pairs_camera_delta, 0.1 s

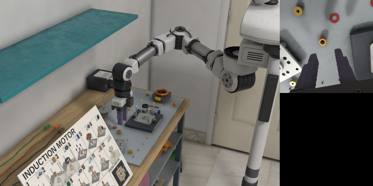R -75 115 1594, -2 89 46, 39 -41 82, 30. Base. Camera 1733, 2 -89 -46

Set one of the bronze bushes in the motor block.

position x=-10 y=+19 z=+6 rotation rx=-0.5 ry=-0.2 rz=+0.4 | base forward=+0 left=+0 turn_left=+0.0
